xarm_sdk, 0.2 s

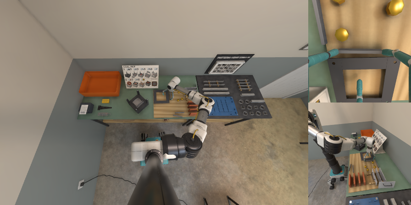R 610 -216 827, 0 14 -99, -84 54 8, 109, tips 0 -65 199, 57 36 200, -44 25 200. Base. Camera 37 -12 1975, 39 -2 -92, -7 -100 0
arm.set_servo_cartesian([609.6, -215.7, 827.0, 175.6, 7.0, -123.4])
arm.set_gripper_position(532)
arm.move_thumb(0.0, -64.9, 199.3)
arm.move_index(57.0, 35.8, 199.6)
arm.move_middle(-44.4, 25.5, 199.8)
base.move(0.0, 0.0, 0.0)

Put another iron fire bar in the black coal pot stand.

arm.set_servo_cartesian([609.5, -213.4, 865.5, 175.8, 7.1, -123.6])
arm.set_gripper_position(459)
arm.move_thumb(0.0, -52.4, 199.3)
arm.move_index(43.9, 19.3, 199.6)
arm.move_middle(-42.3, 24.4, 199.8)
base.move(0.1, -0.1, 0.0)
